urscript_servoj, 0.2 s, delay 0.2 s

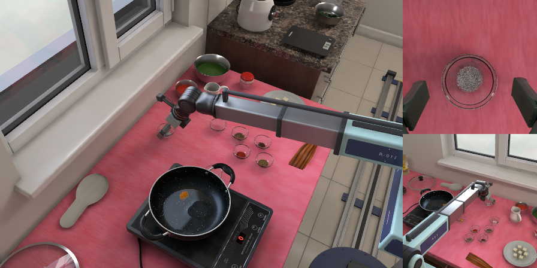R joints -3 81 155 190 -4 -55 8, 942 38 37, 44 -3 -90, -6 -100 0, 96. Torso joints 663. Camera 415 871 1095, 28 -61 -74, -88 -47 6
servoj([-0.0560, 1.4064, 0.155, 0.190, -0.0625, -0.9582, 0.1375])
rq_move(0)
set_torso([0.663])

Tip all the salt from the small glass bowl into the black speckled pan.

servoj([-0.0554, 1.3902, 0.161, 0.195, -0.0638, -0.9416, 0.1407])
